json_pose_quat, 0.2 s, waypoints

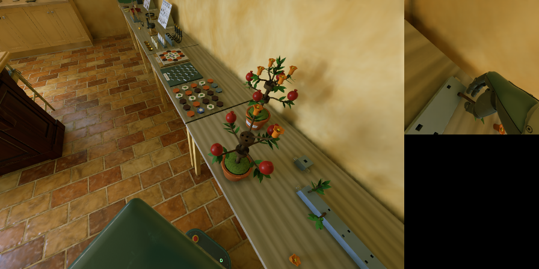R 358 -570 890, -1 20 -98, -48 -86 -18, 18, tips 15 30 124, 24 63 125, 6 63 125, -10 40 66, -22 39 59. Base. Camera 115 35 1595, 50 34 -79, 56 -83 0
{"arm": {"position": [0.358, -0.570, 0.890], "rotation": [0.099, -0.964, 0.245, 0.030], "gripper": 0.018, "thumb": [0.015, 0.030, 0.124], "index": [0.024, 0.063, 0.125], "middle": [0.006, 0.063, 0.125], "ring": [-0.010, 0.040, 0.066], "little": [-0.022, 0.039, 0.059]}, "base": [0.000, 0.000, 0.000]}

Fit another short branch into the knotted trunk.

{"arm": {"position": [0.358, -0.569, 0.884], "rotation": [0.099, -0.963, 0.248, 0.030], "middle": [0.006, 0.063, 0.126], "little": [-0.021, 0.039, 0.059]}}
